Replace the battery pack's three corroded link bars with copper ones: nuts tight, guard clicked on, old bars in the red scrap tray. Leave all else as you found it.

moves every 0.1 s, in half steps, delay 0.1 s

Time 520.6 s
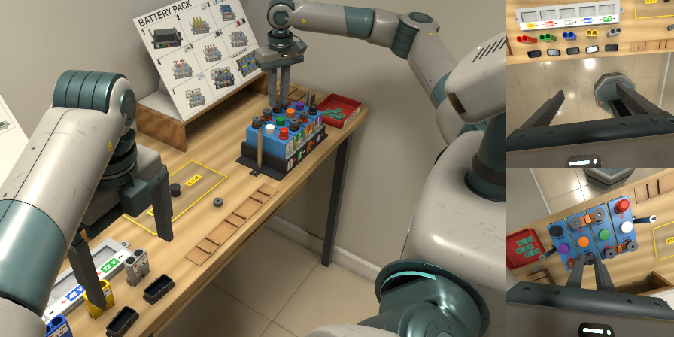C538 R518669541500600500407500464024e602611526 L457630358500600500553500585128e452584276

R501498499500624500500
R501498499500610500500
R501498499500586500500
R501498499500568500500
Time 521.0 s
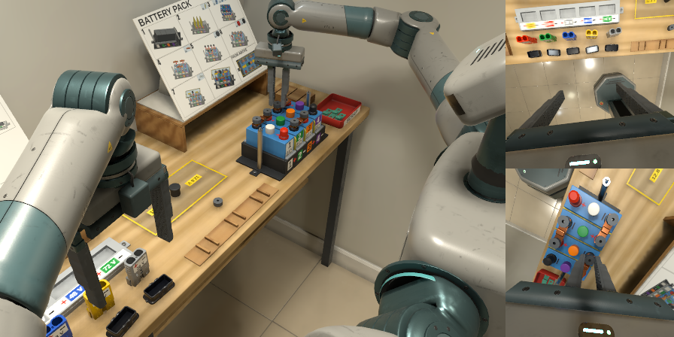C538 R518669541500600500407500536024e602610526 L457630358500600500553500585128e452584276

R501498499500554500500
R501498499500546500500
R501498499500532500500
hold
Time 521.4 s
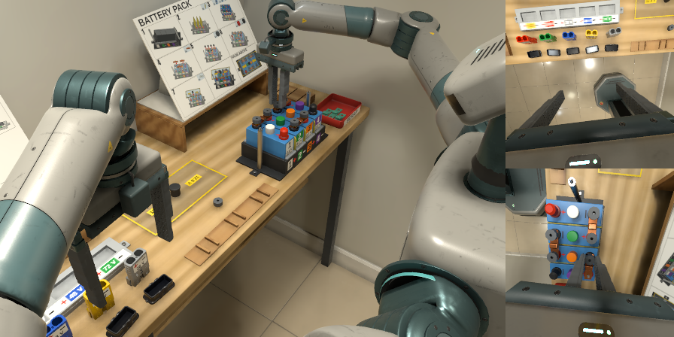C538 R518669541500600500425500566023e602610526 L457630358500600500553500585128e452584276

hold
hold
hold
R500498497500512500500
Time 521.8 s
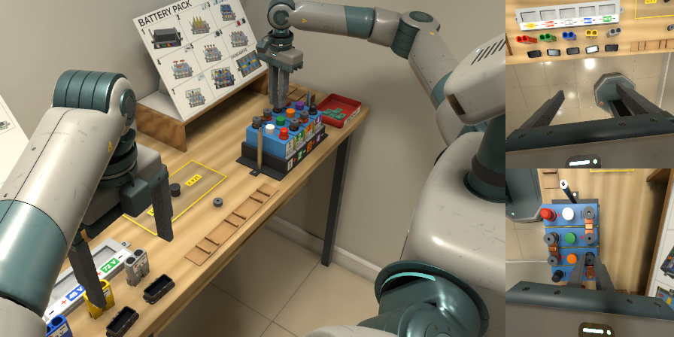C538 R518669541500600500430500571022e602610526 L457630358500600500553500585128e452584276

R500498497500522500500
R501498499500530500500e492494500
R501498499500532500500
hold
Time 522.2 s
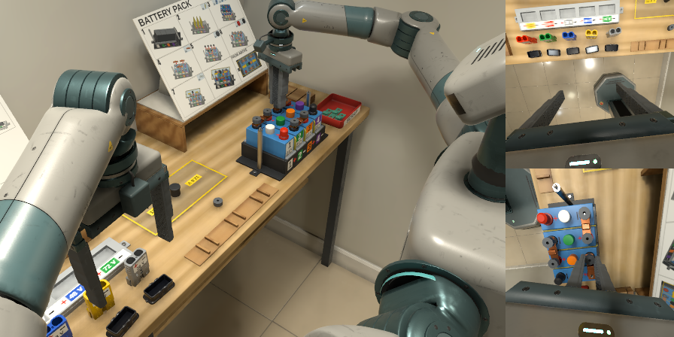C538 R518669541500600500438500579022e602610526 L457630358500600500553500585128e452584276

R501498499500514500500
hold
hold
hold
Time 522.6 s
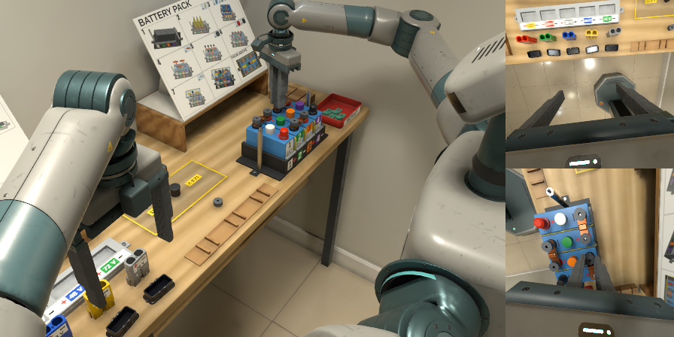C538 R518669541500600500444500583022e602609526 L457630358500600500553500585128e452584276

R501498499500502500511
hold
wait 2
R500494497
R500482497
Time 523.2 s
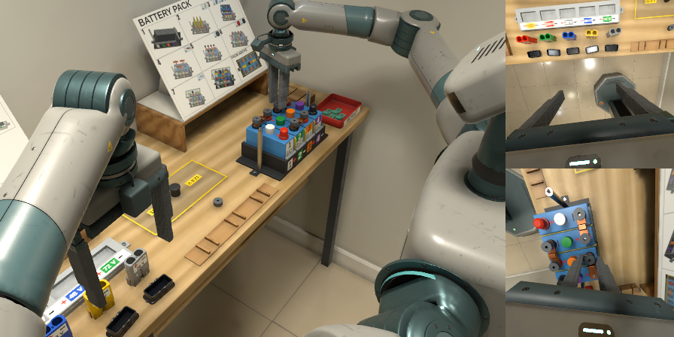C538 R518669541500600500445500583033e602610526 L457630358500600500553500585128e452584276

R500464494500498500500
R494446483500488500500
R485436465500474500509
R468450433500450500500
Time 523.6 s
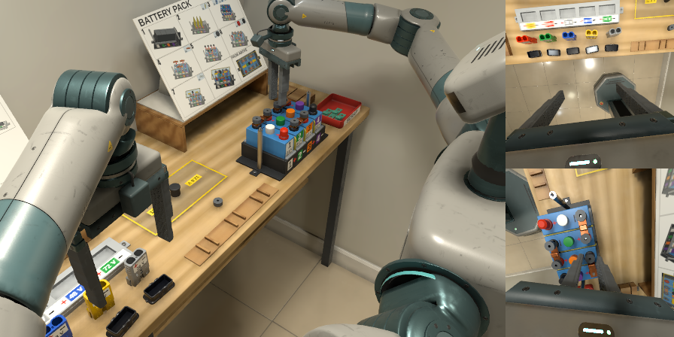C538 R517665541500600500443500582033e601608526 L457630358500600500553500585128e452584276

R452470406500428500500
R441488387500410500500e439486490
R438494378500404500500
R438496375500400500500
